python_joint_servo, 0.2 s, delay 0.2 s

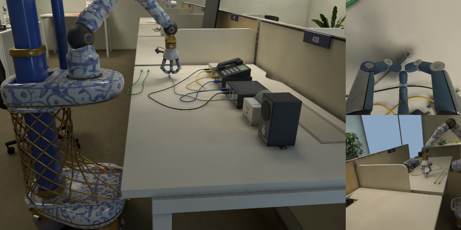R joints -49 43 -23 100 36 40 -19, 476 293 778, 3 16 -99, 92 39 9, 9, tips 0 -13 131, 11 6 131, -11 6 131. Torso joints 456. Base. Camera 334 -1367 1195, 8 92 -37, 100 -9 0
arm.servo_j([-0.854, 0.742, -0.403, 1.740, 0.633, 0.691, -0.332])
arm.gripper.move(0.009)
arm.move_thumb(0.000, -0.013, 0.131)
arm.move_index(0.011, 0.006, 0.131)
arm.move_middle(-0.011, 0.006, 0.131)
torso.move(0.456)
base.move(0.000, 0.000, 0.000)

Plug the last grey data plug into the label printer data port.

arm.servo_j([-0.954, 0.809, -0.476, 1.688, 0.578, 0.711, -0.159])
arm.gripper.move(0.012)
arm.move_thumb(0.000, -0.014, 0.132)
arm.move_index(0.013, 0.007, 0.133)
arm.move_middle(-0.013, 0.007, 0.133)
